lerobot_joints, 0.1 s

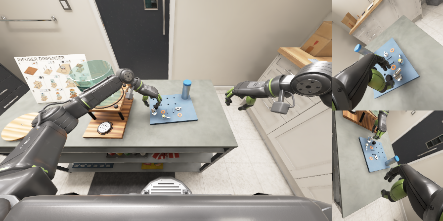R joints 106 84 -98 126 89 -58 -6, 412 -296 241, 13 -12 -98, 70 71 0, 32, tips 15 23 124, 23 70 125, 6 71 125, -10 40 66, -21 39 60. L joints 65 31 -65 79 91 -67 -44, 532 78 108, 2 0 -100, -13 99 0, 38, tips 14 -20 124, 24 -73 125, 7 -74 125, -10 -40 66, -22 -39 60. Torso joints 457. Base. Head 0 52. Camera 99 -2 599, 62 0 -78, 0 -100 0
{"right_j1.pos": 106.2, "right_j2.pos": 84.3, "right_j3.pos": -98.0, "right_j4.pos": 125.7, "right_j5.pos": 89.0, "right_j6.pos": -57.9, "right_j7.pos": -5.6, "right_grip.pos": 34, "right_thumb_x.pos": 15.0, "right_thumb_y.pos": 23.4, "right_thumb_z.pos": 124.0, "right_index_x.pos": 23.4, "right_index_y.pos": 70.4, "right_index_z.pos": 125.2, "right_middle_x.pos": 5.8, "right_middle_y.pos": 70.8, "right_middle_z.pos": 124.9, "right_ring_x.pos": -9.7, "right_ring_y.pos": 40.1, "right_ring_z.pos": 66.3, "right_little_x.pos": -21.3, "right_little_y.pos": 39.2, "right_little_z.pos": 59.5, "left_j1.pos": 64.7, "left_j2.pos": 31.0, "left_j3.pos": -65.5, "left_j4.pos": 79.0, "left_j5.pos": 90.9, "left_j6.pos": -67.4, "left_j7.pos": -44.5, "left_grip.pos": 40, "left_thumb_x.pos": 14.4, "left_thumb_y.pos": -20.3, "left_thumb_z.pos": 123.8, "left_index_x.pos": 24.0, "left_index_y.pos": -73.2, "left_index_z.pos": 125.1, "left_middle_x.pos": 6.7, "left_middle_y.pos": -73.6, "left_middle_z.pos": 125.4, "left_ring_x.pos": -9.9, "left_ring_y.pos": -40.1, "left_ring_z.pos": 66.0, "left_little_x.pos": -21.5, "left_little_y.pos": -38.7, "left_little_z.pos": 59.9, "t1.pos": 456.9, "forward.pos": 0.0, "left.pos": 0.0, "turn_left.pos": 0.0, "pan.pos": 0.0, "tilt.pos": 51.5}

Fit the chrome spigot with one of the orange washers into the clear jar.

{"right_j1.pos": 106.1, "right_j2.pos": 84.4, "right_j3.pos": -98.1, "right_j4.pos": 125.8, "right_j5.pos": 88.9, "right_j6.pos": -57.8, "right_j7.pos": -5.5, "right_grip.pos": 33, "right_thumb_x.pos": 14.9, "right_thumb_y.pos": 22.7, "right_thumb_z.pos": 124.0, "right_index_x.pos": 24.1, "right_index_y.pos": 71.0, "right_index_z.pos": 124.5, "right_middle_x.pos": 5.9, "right_middle_y.pos": 70.9, "right_middle_z.pos": 124.9, "right_ring_x.pos": -9.8, "right_ring_y.pos": 40.2, "right_ring_z.pos": 65.8, "right_little_x.pos": -20.7, "right_little_y.pos": 39.2, "right_little_z.pos": 58.9, "left_j1.pos": 63.1, "left_j2.pos": 35.2, "left_j3.pos": -67.7, "left_j4.pos": 88.0, "left_j5.pos": 84.2, "left_j6.pos": -59.9, "left_j7.pos": -35.5, "left_grip.pos": 39, "left_thumb_x.pos": 14.6, "left_thumb_y.pos": -20.0, "left_thumb_z.pos": 123.8, "left_index_x.pos": 24.0, "left_index_y.pos": -73.3, "left_index_z.pos": 125.1, "left_middle_x.pos": 6.7, "left_middle_y.pos": -73.6, "left_middle_z.pos": 125.3, "left_ring_x.pos": -9.9, "left_ring_y.pos": -40.1, "left_ring_z.pos": 66.0, "left_little_x.pos": -21.3, "left_little_y.pos": -38.6, "left_little_z.pos": 59.9, "t1.pos": 457.5, "forward.pos": 0.0, "left.pos": 0.2, "turn_left.pos": 0.0, "pan.pos": 0.0, "tilt.pos": 51.5}
